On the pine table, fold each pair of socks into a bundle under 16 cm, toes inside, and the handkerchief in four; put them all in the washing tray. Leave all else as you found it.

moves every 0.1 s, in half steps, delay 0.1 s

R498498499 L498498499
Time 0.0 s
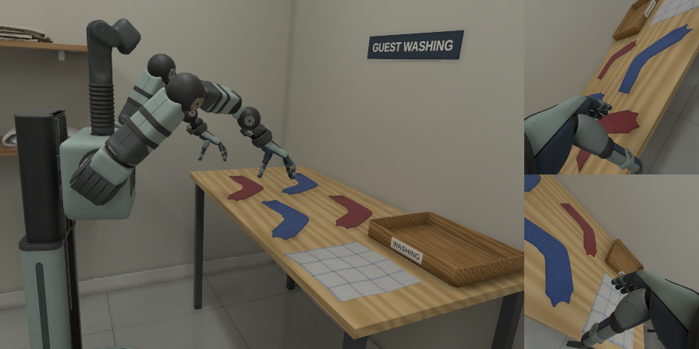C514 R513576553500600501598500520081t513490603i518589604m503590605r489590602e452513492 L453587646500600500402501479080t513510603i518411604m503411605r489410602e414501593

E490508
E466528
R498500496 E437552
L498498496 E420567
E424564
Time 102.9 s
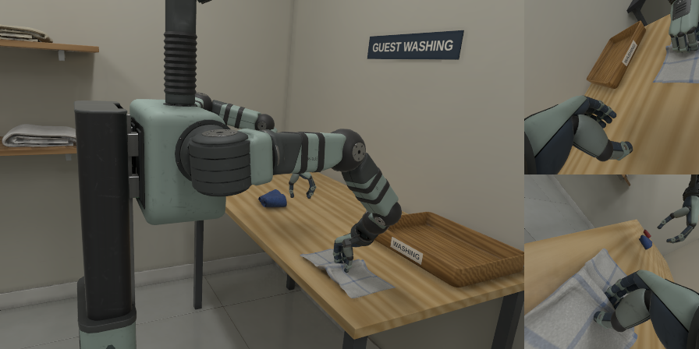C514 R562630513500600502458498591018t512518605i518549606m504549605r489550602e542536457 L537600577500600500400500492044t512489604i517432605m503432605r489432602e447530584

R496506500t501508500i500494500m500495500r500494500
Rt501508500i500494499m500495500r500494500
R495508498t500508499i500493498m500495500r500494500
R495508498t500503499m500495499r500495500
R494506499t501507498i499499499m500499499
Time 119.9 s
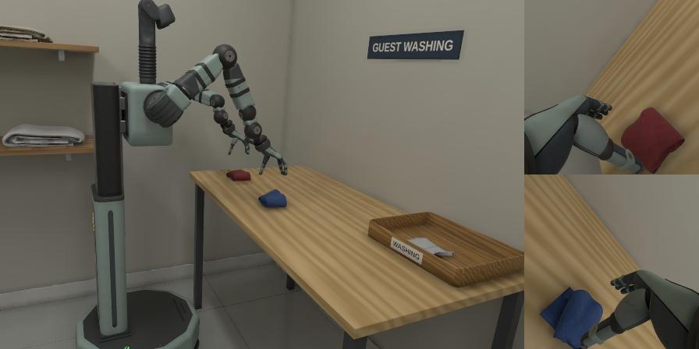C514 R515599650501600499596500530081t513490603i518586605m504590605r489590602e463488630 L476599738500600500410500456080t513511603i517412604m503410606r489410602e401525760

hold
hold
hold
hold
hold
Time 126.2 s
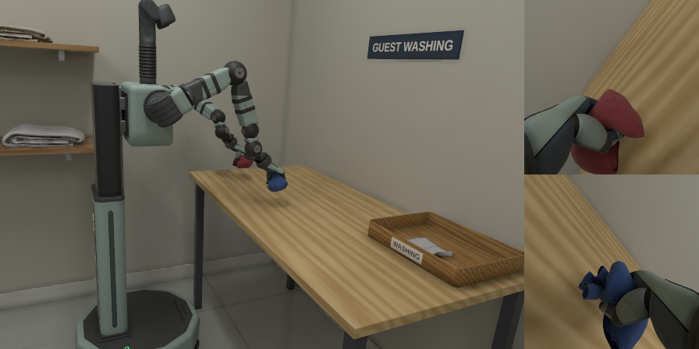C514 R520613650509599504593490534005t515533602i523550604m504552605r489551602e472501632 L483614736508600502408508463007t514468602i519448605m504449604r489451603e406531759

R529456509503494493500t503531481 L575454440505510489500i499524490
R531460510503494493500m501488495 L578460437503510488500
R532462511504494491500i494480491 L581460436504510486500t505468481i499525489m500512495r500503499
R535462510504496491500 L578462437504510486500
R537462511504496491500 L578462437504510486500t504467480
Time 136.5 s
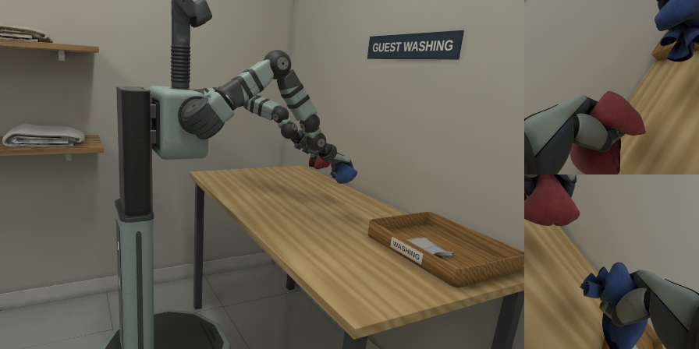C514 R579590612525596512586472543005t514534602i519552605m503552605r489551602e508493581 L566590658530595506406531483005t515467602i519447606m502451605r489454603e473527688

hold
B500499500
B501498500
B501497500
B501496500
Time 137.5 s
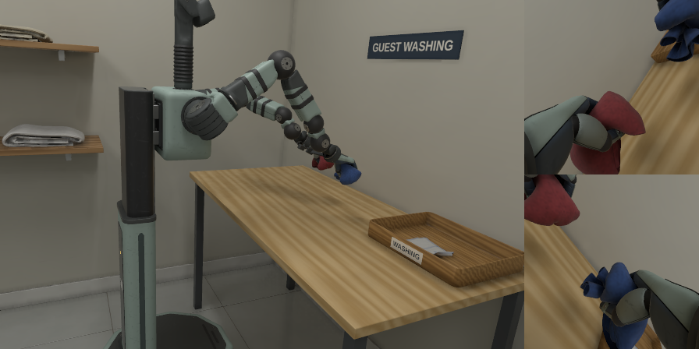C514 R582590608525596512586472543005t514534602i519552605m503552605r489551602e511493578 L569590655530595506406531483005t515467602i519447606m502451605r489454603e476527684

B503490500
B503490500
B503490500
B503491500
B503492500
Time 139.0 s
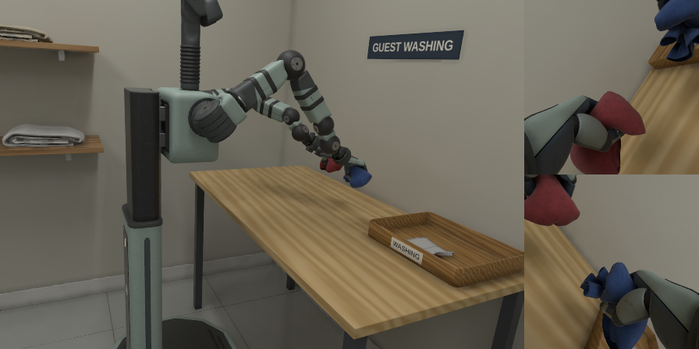C514 R589590600525596512586472543005t514534602i519552605m503552605r489551602e518493569 L576590647530595506406531483005t515467602i519447606m502451605r489454603e483527676

B502494500
B502492500
B502491500
B503491500
B503491500
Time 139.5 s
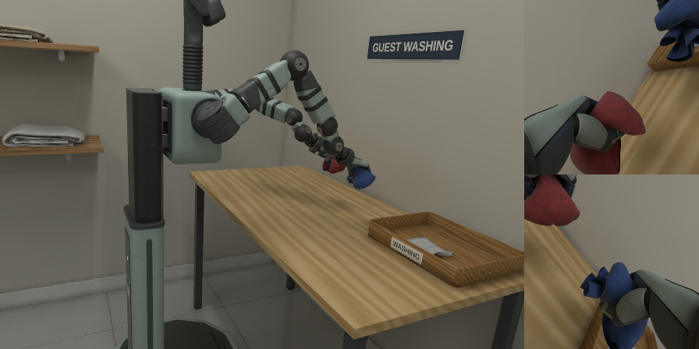C514 R592590597525596512586472543005t514534602i519552605m503552605r489551602e521493567 L579590644530595506406531483005t515467602i519447606m502451605r489454603e485527674

B503491500
B503490500
B503490500
B503491500
B502491499
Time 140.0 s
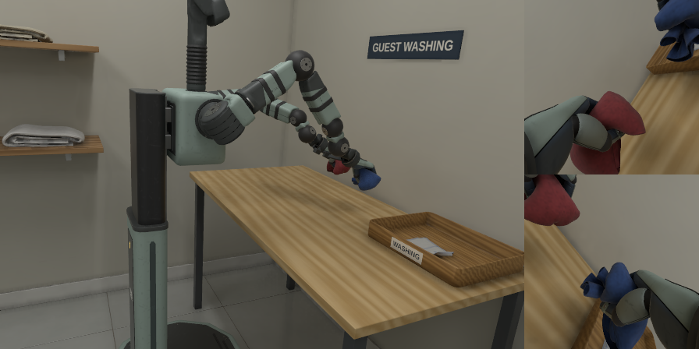C514 R595590593525596512586472543005t514534602i519552605m503552605r489551602e524493563 L583590640530595506406531483005t515467602i519447606m502451605r489454603e489527670

B502492500
B502493500
B502494500
B501495500
B501497500
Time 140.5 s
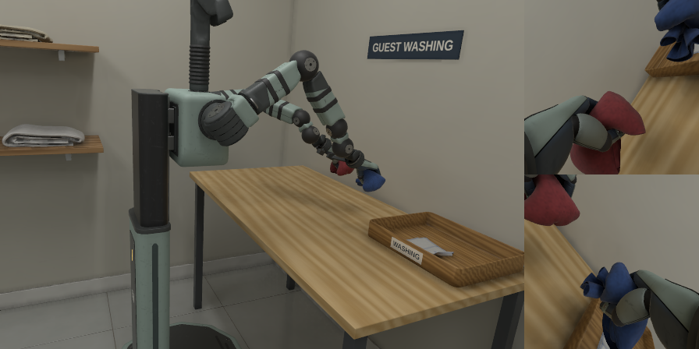C514 R598590590525596512586472543005t514534602i519552605m503552605r489551602e527493560 L585590636530595506406531483005t515467602i519447606m502451605r489454603e492527666

hold
B500499500
B500498500
B501497500
B502496500
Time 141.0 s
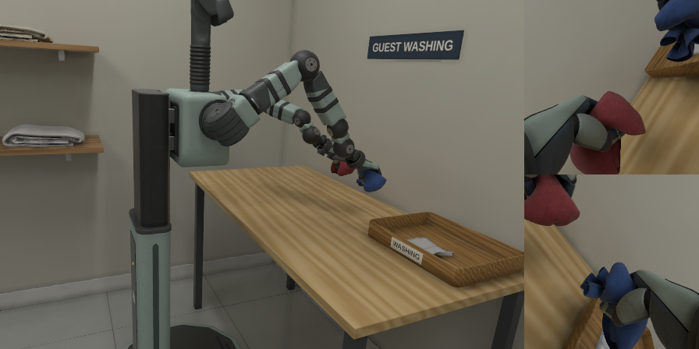C514 R598590589525596512586472543005t514534602i519552605m503552605r489551602e528493559 L586590636530595506406531483005t515467602i519447606m502451605r489454603e493527665

B502494500
B502493500
B502492500
B503491500
B503491500
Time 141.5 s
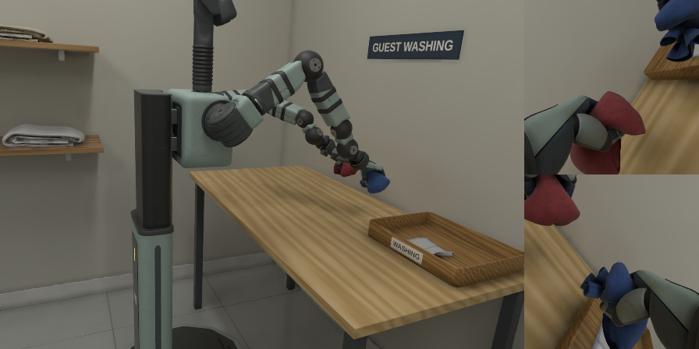C514 R601590587525596512586472543005t514534602i519552605m503552605r489551602e530493556 L588590633530595506406531483005t515467602i519447606m502451605r489454603e495527663

Lt503467480 B503491500
B503490500
B503490500
B503490499
B502491499
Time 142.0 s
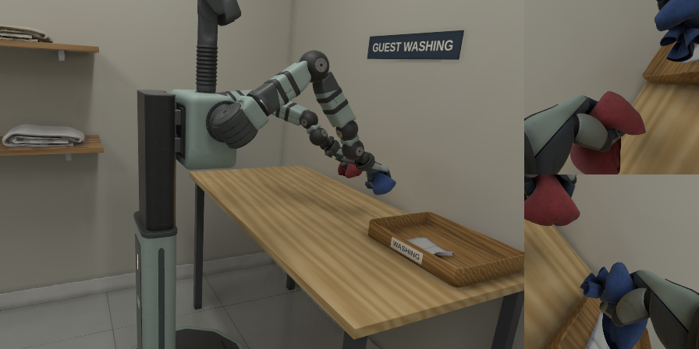C514 R605590582525596512586472543005t514534602i519552605m503552605r489551602e534493552 L592590629530595506406531483005t515467602i519447606m502451605r489454603e499527659

B502492500
B502493500
B502494500
B502495500
B501497500
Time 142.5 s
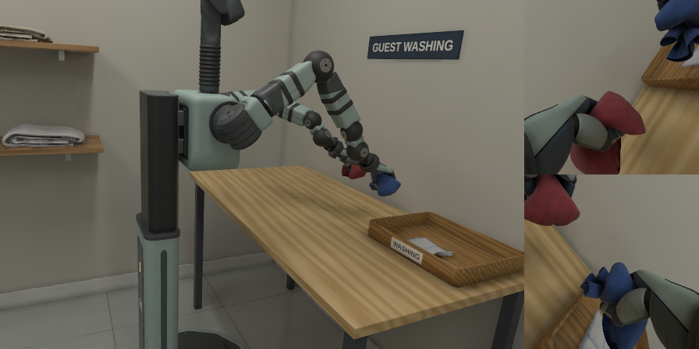C514 R607590579525596512586472542005t514534602i519552605m503552605r489551602e536493549 L595590625530595506406531483005t515467602i519447606m502451605r489454603e502527655

B500498500
hold
B501499500
B501498500
B501496500
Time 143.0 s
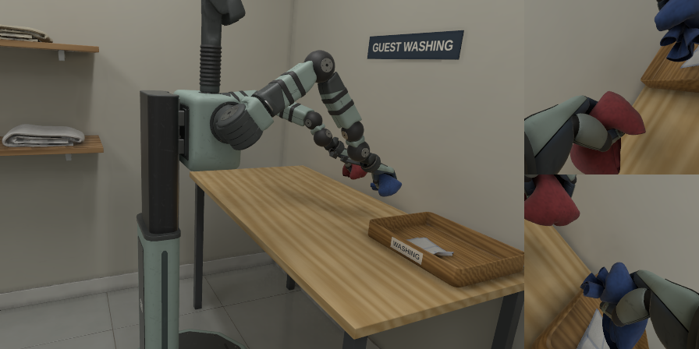C514 R608590578525596512586472542005t514534602i519552605m503552605r489551602e537493548 L595590625530595506406531483005t515467602i519447606m502451605r489454603e502527655

B502494500
B502493500
B502492500
B503491500
B503490500
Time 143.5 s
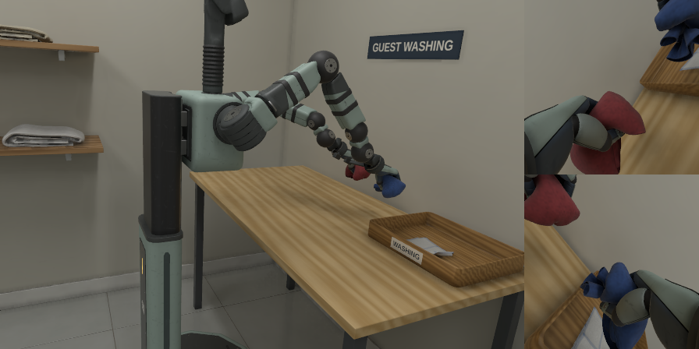C514 R610590576525596512586472542005t514534602i519552605m503552605r489551602e539493545 L598590622530595506406531483005t515467602i519447606m502451605r489454603e504527652

B503490500
B503490500
B503490500
B503491500
B502491500
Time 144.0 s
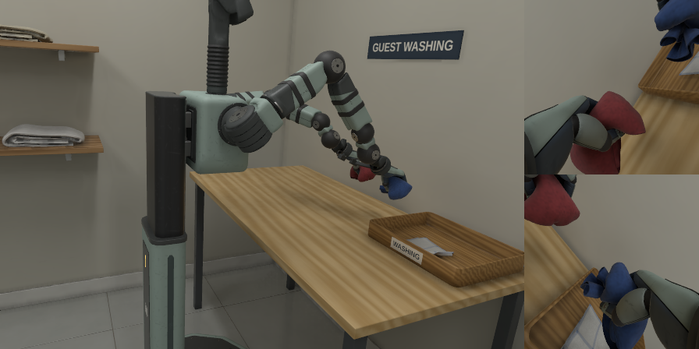C514 R614590571525596512586472542005t514534602i519552605m503552605r489551602e543493541 L602590618530595506406531483005t515467602i519447606m502451605r489454603e508527648

B502492500
B502493500
B502494499
B502495499
B501497500
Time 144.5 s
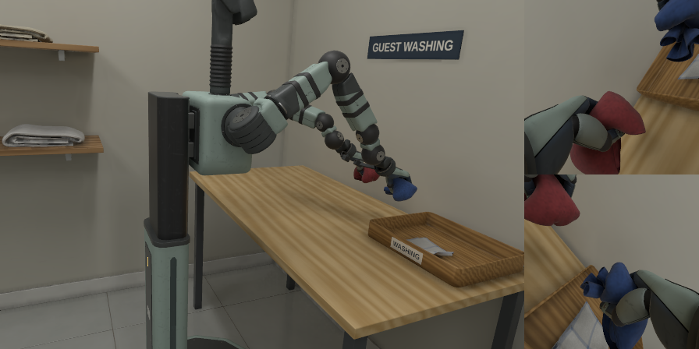C514 R617590568525596512586472542005t514534602i519552605m503552605r489551602e546493538 L604590614530595506406531484005t515467602i519447606m502451605r489454603e511527645

B500498500
hold
hold
B501498500
B502497500
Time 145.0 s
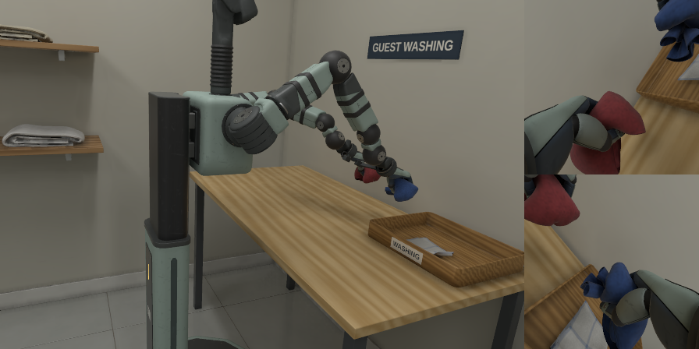C514 R617590567525596512586472542005t514534602i519552605m503552605r489551602e547493537 L605590614530595506406531484005t515467602i519447606m502451605r489454603e512527644

B502496501
B501495500
B502493500
B502492500
B502492500
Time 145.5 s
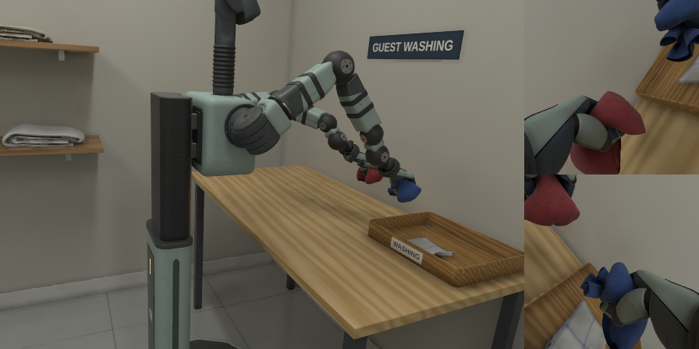C514 R619590565525596512586472542005t514534602i519552605m503552605r489551602e548493535 L607590612530595506406531484005t515467602i519447606m502451605r489454603e514527642

B503491500
B503490500
B503489500
B503488500
B504487500
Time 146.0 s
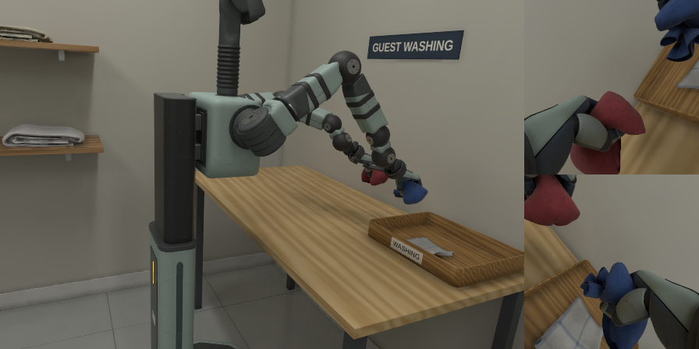C514 R623590561525596512586472542005t514534602i519552605m503552605r489551602e552493531 L611590608530595506406531484005t515467602i519447606m502451605r489454603e517527638

B504487499
B504486499
B505485500
B505485500
B505485500
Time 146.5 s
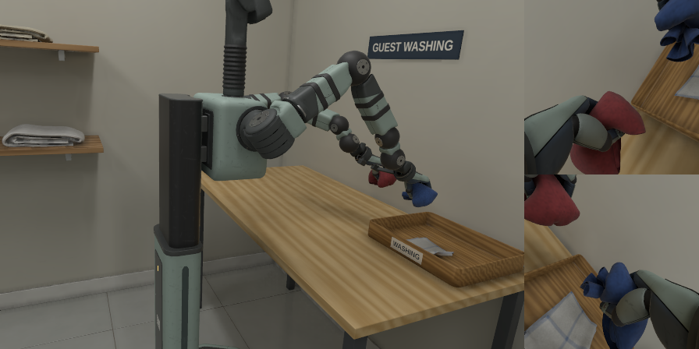C514 R628590555525596512586472542005t514534602i519552605m503552605r489551602e557493525 L616590601530595506406531484005t515467602i519447606m502451605r489454603e522527632

B504484500
B505483500
B505483500
B505483500
B505483500
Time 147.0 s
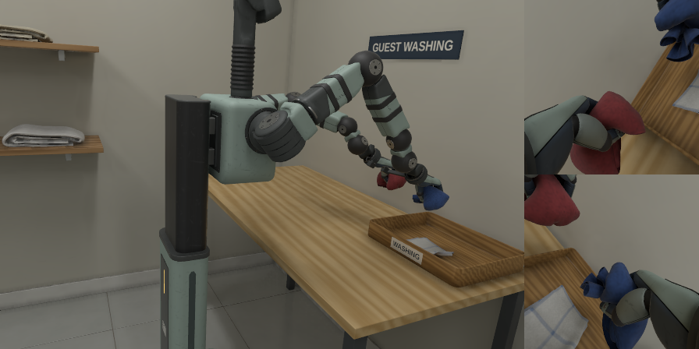C514 R634590548525596512586472542005t514534602i519552605m503552605r489551602e563493518 L622590594530595506406531484005t515467602i519447606m502451605r489454603e528527625

B505483499
B505484499
B505484500
B505483500
B505483500
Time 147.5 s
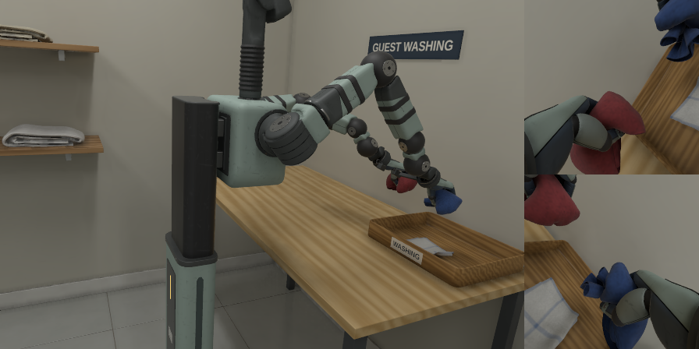C514 R641590541525596512586472542005t514534602i519552605m503552605r489551602e569493511 L628590587530595506406531484005t515467602i519447606m502451605r489454603e535527618

B505484500
B505485500
B504485500
B504485500
B504486500
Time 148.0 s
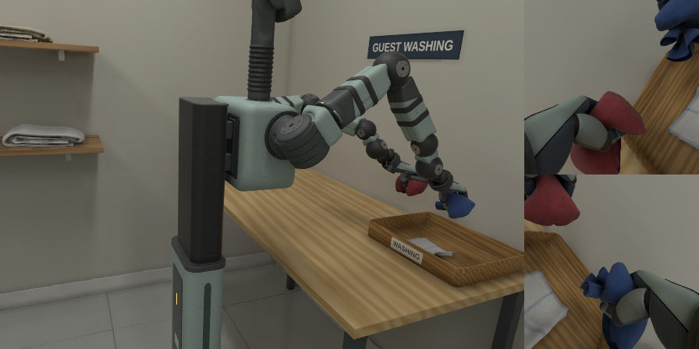C514 R646590534525596512586472542005t514534602i519552605m503552605r489551602e575493504 L634590580530595506406531484005t515467602i519447606m502451605r489454603e541527611

B504487500
B504487500
B504488500
B503489499
B503490499
